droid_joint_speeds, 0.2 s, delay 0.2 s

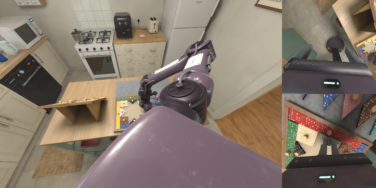R joints 63 90 -106 117 -50 -18 40, 275 -393 42, 1 0 -100, -94 34 -1, 13. L joints 147 27 -137 90 -78 48 137, 510 222 452, 0 0 -100, 0 -100 0, 110. Torso joints 915. Base. Head -57 52. Camera 96 -65 718, 33 -51 -79, -84 -54 0

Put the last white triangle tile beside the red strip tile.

[0.00, 0.02, 0.00, 0.00, 0.00, 0.01, 0.00, 0.71, 0.00, 0.00, 0.00, 0.00, 0.00, 0.00, 0.00, 0.00, 0.000, 0.000, 0.000, 0.00, 0.00, 0.00]
